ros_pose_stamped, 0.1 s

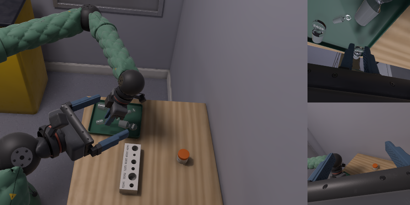R 658 -157 409, 79 60 -12, 60 -80 -4, 110. L 631 107 54, -38 -7 -92, 12 -99 2, 21. Camera 698 -587 955, 9 66 -75, 99 -1 11
right_pose: {position: {x: 0.6582, y: -0.1574, z: 0.4089}, orientation: {x: -0.713, y: -0.224, z: -0.625, w: 0.226}}
right_gripper: {position: 0.1100}
left_pose: {position: {x: 0.6309, y: 0.1071, z: 0.0544}, orientation: {x: 0.979, y: 0.057, z: -0.196, w: 0.022}}
left_gripper: {position: 0.0205}

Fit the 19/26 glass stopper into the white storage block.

right_pose: {position: {x: 0.6583, y: -0.1575, z: 0.4088}, orientation: {x: -0.713, y: -0.224, z: -0.625, w: 0.226}}
left_pose: {position: {x: 0.6412, y: 0.0906, z: 0.0776}, orientation: {x: 0.992, y: 0.047, z: -0.113, w: 0.021}}
left_gripper: {position: 0.0000}
